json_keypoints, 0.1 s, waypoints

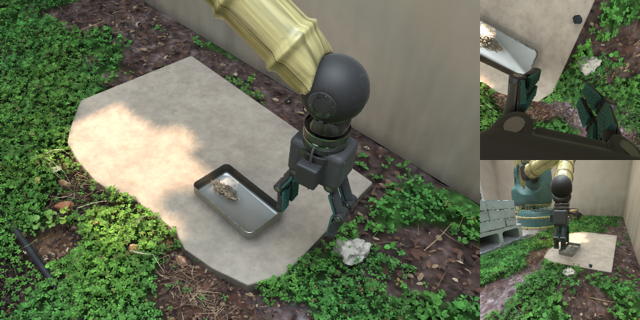R 708 -786 128, -1 0 -100, 22 -98 -1, 76. Camera 278 -1078 721, 49 53 -69, 74 -67 1
{"arm": {"points": [708.8, -786.1, 247.7, 697.3, -738.8, 128.0, 718.3, -832.3, 127.4]}}

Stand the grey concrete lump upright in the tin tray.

{"arm": {"points": [761.1, -825.2, 214.0, 749.6, -779.5, 93.7, 774.2, -872.2, 94.3]}}
